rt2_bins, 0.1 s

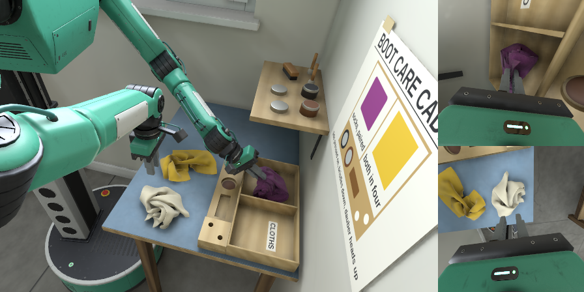R 374 -221 205, 0 -1 -100, -14 -99 1, 22. L 707 -96 66, 78 -12 -61, -60 11 -79, 7. Base. Camera 547 -704 731, 1 75 -66, 100 5 7

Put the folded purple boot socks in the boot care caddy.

0 128 128 128 128 128 128 204 125 129 124 129 136 128 244 128 128 128
